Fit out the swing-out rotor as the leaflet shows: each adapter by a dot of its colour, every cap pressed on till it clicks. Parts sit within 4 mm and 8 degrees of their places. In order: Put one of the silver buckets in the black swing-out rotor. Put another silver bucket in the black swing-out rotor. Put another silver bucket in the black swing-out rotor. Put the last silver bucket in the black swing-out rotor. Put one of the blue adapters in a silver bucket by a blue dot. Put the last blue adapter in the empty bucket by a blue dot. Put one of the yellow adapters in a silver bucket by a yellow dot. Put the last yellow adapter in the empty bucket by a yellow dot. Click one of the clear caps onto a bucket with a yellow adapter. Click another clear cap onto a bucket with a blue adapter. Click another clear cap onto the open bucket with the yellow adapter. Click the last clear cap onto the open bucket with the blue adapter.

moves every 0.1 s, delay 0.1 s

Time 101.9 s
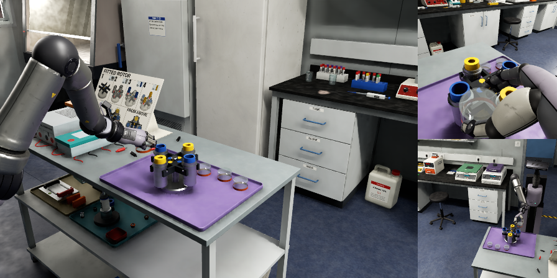C521 R447608520511570571599500485045t513509604i520567605m506567605r492536547e419526442

R534497474498505500500
R524500481
hold
R506500495
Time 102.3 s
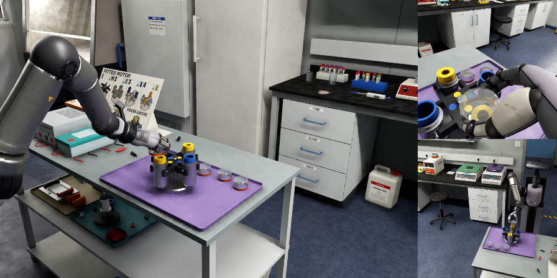C521 R458607512514571569598501480045t513509604i520567606m506567605r492536547e422526433

hold
hold
R499499501500501500500
hold
hold
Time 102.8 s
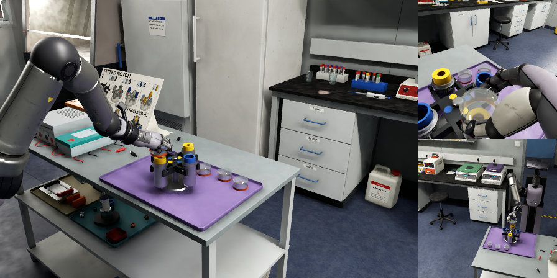C521 R459607511514571569598500480045t513509604i520567606m506567605r492536547e422526433

hold
R500505501500500499500
R500511501501500499500
R500515501
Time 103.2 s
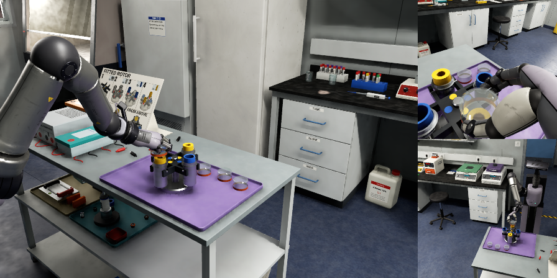C521 R459608511515571569598500479045t513509604i520567606m506567605r492536547e423527433

R500517501
R499515500
R499513500
R499510500
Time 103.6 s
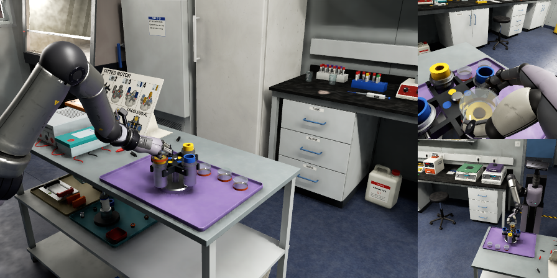C521 R459613512515571569598500479045t513509604i520567606m506567605r492536547e426529436

R499508500
R499508500
R499508500t502513499m500493498
R499507501
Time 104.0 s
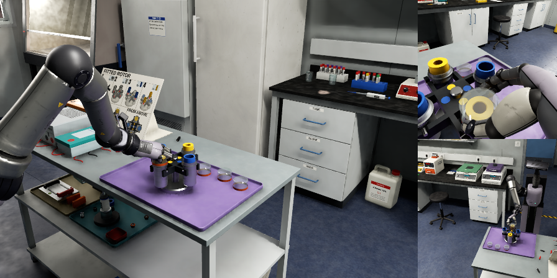C521 R459616512515571569598500479045t513509604i520567606m506567605r492536547e427531437

R499506500
R499506500
R499503500t499514498i499493499
R499498500
